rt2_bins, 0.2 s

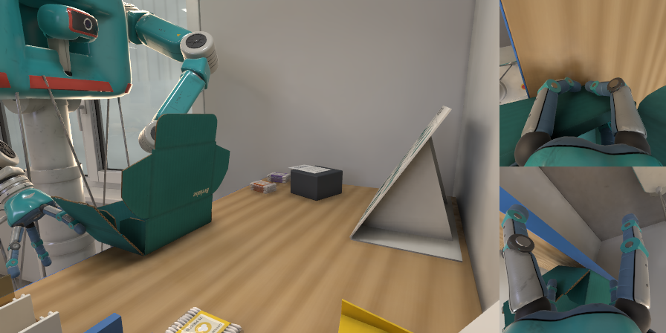R 214 -170 794, 59 11 -80, -1 99 13, 126, tips 0 -88 114, 74 0 123, 0 78 120, -76 0 121. L 394 61 798, 45 11 -89, 73 53 43, 16, tips 0 14 120, 13 0 119, 0 -16 119, -13 0 120. Base. Camera 747 -558 1057, -33 92 -20, 94 33 -2

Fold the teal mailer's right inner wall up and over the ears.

0 128 126 138 126 137 144 14 128 138 133 118 128 130 128 118 130 138 128 130 128 128 128 128 128 128 252 128 128 128 128 128 128 128 128 128 128 128 128 128 128 128
